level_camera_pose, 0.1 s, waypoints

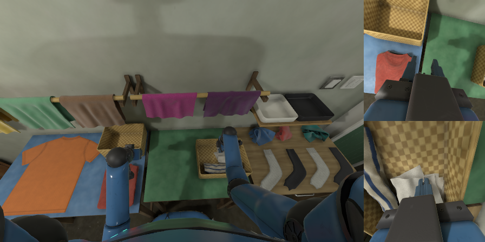R 266 876 437, 0 100 2, -5 -2 100, 3. L -240 677 323, -3 87 49, 100 0 5, 40. Base. Head -3 52. Camera 1684, 0 78 62, 100 0 0
R566719359500600502495498600003 L440669331497587549600500505040 B500500500 E500500

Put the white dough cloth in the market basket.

R562718359499600502495498600000 L440669331497587549600500506040
